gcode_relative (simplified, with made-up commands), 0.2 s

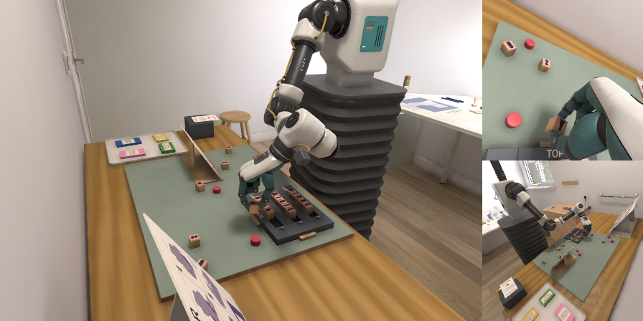R 399 -507 95, 0 -1 -100, -25 -97 1, 8, tips 15 30 124, 15 63 125, 7 44 65, -10 41 57, -22 40 52. Base. Camera 1021 -719 534, -86 25 -44, 27 96 2

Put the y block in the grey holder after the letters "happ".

G91 G1 X0.4 Y23.7 Z-2.1 A-0.1 B0.0 C10.0 S0.0
M100 (middle) 0.1 1.0 -1.5
